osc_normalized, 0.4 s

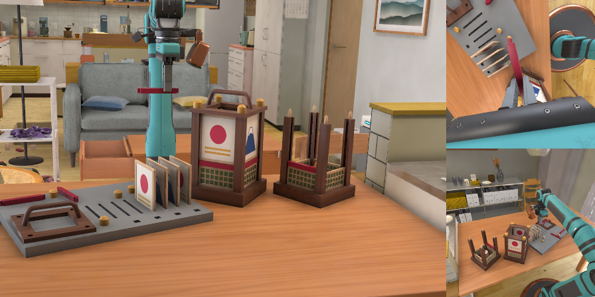R 403 -119 315, 0 -1 -100, -98 20 0, 12. Camera 1846 -696 519, -86 45 -24, 46 89 3

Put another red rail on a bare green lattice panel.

[0.118, 0.541, 0.206, 0.000, 0.008, 0.172, 1.00]
